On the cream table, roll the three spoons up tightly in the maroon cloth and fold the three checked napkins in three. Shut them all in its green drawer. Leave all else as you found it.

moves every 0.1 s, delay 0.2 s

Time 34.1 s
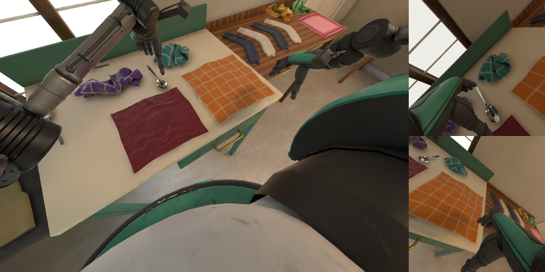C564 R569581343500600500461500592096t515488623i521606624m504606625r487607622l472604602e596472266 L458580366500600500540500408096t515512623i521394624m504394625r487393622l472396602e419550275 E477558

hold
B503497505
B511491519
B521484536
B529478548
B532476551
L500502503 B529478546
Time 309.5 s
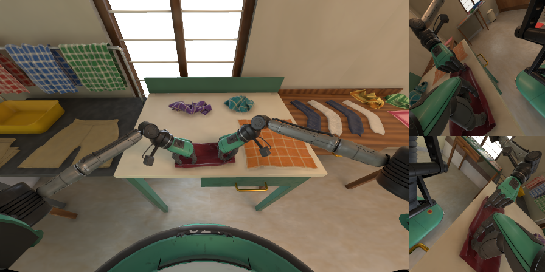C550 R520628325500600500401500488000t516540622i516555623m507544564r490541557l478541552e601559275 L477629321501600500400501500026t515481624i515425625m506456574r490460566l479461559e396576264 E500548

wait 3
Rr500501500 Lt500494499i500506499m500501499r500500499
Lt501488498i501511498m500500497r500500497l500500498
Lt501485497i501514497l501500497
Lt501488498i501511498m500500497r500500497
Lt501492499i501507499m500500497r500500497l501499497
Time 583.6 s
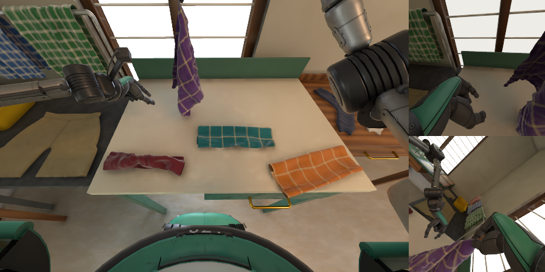C555 R482513360460589522408460498000t513540625i516552626m507545563r490543556l478542551e565528300 L446579352548584526546500411020t515478624i515429625m507457574r490459565l478461559e374522259 E500548

L506492516507513491500t500496500i500503500
L507493516507514491500t500501501i500500501
L509494515507513491500t500498500i500502500
L509495515507512491500t500501500i499500500
L511496514506511492500
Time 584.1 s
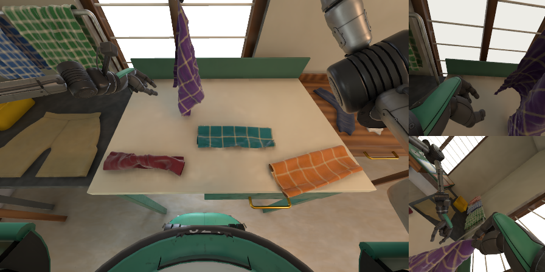C555 R482513360460589522408460498000t513540625i516552626m507545563r490543556l478542551e565528301 L450575359565573522526505404016t515475625i515431625m507457574r490459565l478461559e374523259 E500548

L511497512505510493500t499500500e510487518
Re500500499 L511499511504507495500t500499500i500501500e508499514
L511499511503505495500e504519509
L512504508502505496500e502529506
L512505506502505496500e504527507
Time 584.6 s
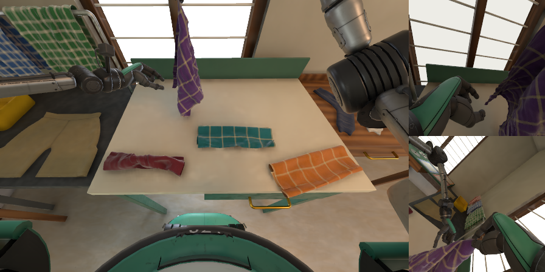C555 R482513360460589522408460498000t513540625i516552626m507545563r490543556l478542551e564528300 L456574366576562516511512401015t515474624i515432625m507457574r490459565l478461559e378520266 E500548

L513507504502503497500e505520507
L514508503501502497500e506516508
L514508502501502498500
L512509501
L508505500
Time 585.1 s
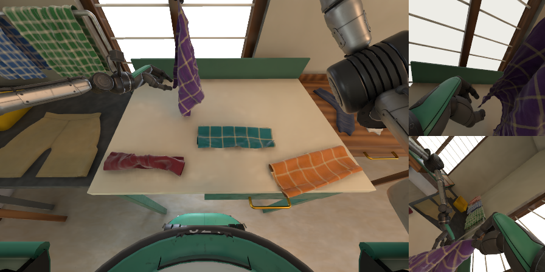C555 R482513360460589522408460498000t513540625i516552626m507545563r490543556l478542551e565528300 L463577369581557512505514401015t515474624i515432625m507457574r490459565l478461559e380532270 E500548

hold
hold
hold
L501500500i500501500
Lt500498500i500503500
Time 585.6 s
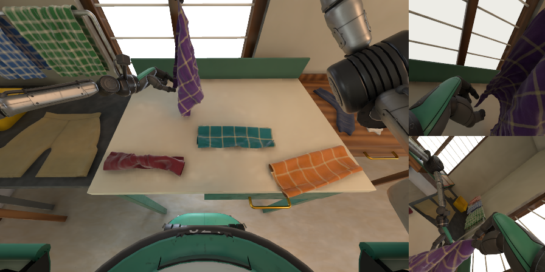C555 R482513360460589522408460498000t513540625i516552626m507545563r490543556l478542551e565528301 L465579369581557512504514401015t515474624i515432625m507457574r490459565l478461559e382534272 E500548

L502500500t500496499i500504499
L502499499t500498500i500502500
Lt500499500i500501500
Lt501496499i501504499m500500499r500500499l501500499
Lt500500501i500501500m499500500r500501501l501500500
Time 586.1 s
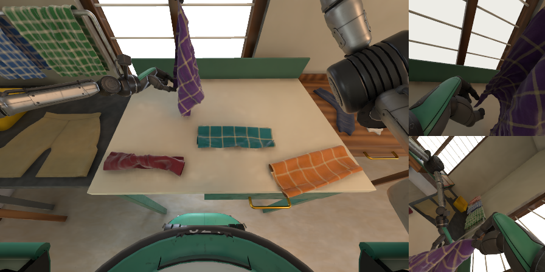C555 R482513360460589522408460498000t513540625i516552626m507545563r490543556l478542551e565528300 L466579369581557512505514401011t515471624i515435625m507457574r490459565l478461559e382533272 E500548

Lt500497499i500503499r500501500
Lt499500501i499499501r500500501l500500501
Lt500498499i500501500
Lt501495499i501504499m500500499r500500499l500500499
Lt500499500i500501500m500500501r501500500l501500500
Lt500496499i500503499m500500499r500500499l500500499
Lt499501501i499498501m500500501r500500501l500500501
